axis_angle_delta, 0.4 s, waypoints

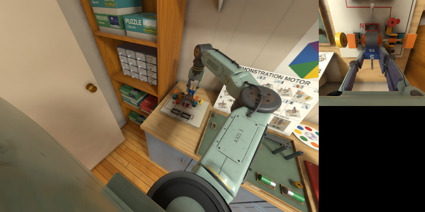R 839 153 115, 0 0 -100, 0 100 0, 39. Base. Camera 225 42 560, 59 36 -72, 52 -85 0

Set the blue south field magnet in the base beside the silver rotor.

position: 0.0 0.0 -0.9; rotation: -0.03 0.02 1.00 0.5; gripper: 2.9
base: 0.0 0.0 0.0
